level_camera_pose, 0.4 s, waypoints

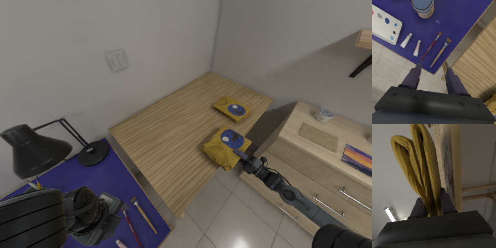R 270 626 319, -71 -1 71, -1 100 0, 31. L -216 487 22, 0 100 0, 36 0 93, 60. Base. Head -30 50. Camera 677, 0 77 64, 100 0 0
R567657330429499571499600500031 L446622256500600500536500593060 B500500500 E500500

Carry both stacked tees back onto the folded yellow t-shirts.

R567653330431497572498600502000
